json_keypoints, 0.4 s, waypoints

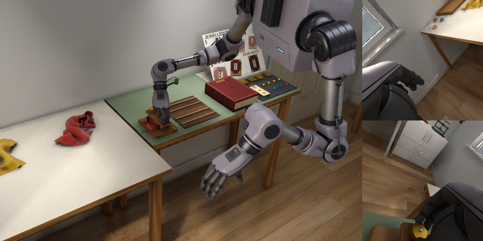R 334 -361 77, 0 5 -100, 20 98 5, 17, tips 10 30 123, 22 63 125, 5 62 125, -12 41 59, -27 38 53. L 370 290 272, 0 0 -100, -100 0 0, 96, tips 15 12 123, 26 -105 124, 5 -106 125, -16 -106 122, -40 -102 103. Base. Camera 796 1020 1039, -30 -78 -55, -94 34 4
{"right": {"points": [333.5, -367.3, 197.0, 330.3, -379.5, 76.3, 337.5, -343.3, 78.1], "thumb": [9.8, 30.3, 123.3], "index": [21.9, 62.9, 124.8], "middle": [5.0, 61.5, 124.7], "ring": [-11.5, 40.8, 58.6], "little": [-27.3, 38.4, 53.3]}, "left": {"points": [369.8, 290.4, 391.7, 311.7, 290.2, 271.8, 427.7, 290.2, 271.7], "thumb": [15.0, 12.0, 123.1], "index": [25.9, -105.4, 124.4], "middle": [5.0, -106.2, 125.3], "ring": [-16.1, -106.3, 121.7], "little": [-39.7, -102.0, 103.2]}, "base": [0.0, 0.0, 0.000]}

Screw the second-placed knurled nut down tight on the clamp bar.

{"right": {"points": [330.8, -367.9, 197.3, 329.3, -371.6, 76.8, 337.6, -351.1, 78.1], "thumb": [20.7, 56.2, 113.3], "index": [20.9, 50.2, 119.9], "middle": [5.0, 50.6, 119.7], "ring": [-11.5, 41.6, 57.3], "little": [-27.5, 39.9, 51.1]}, "left": {"points": [369.7, 290.4, 391.2, 311.8, 290.5, 271.2, 427.8, 290.4, 271.2], "thumb": [15.0, 11.9, 123.1]}, "base": [0.0, 0.1, 0.000]}
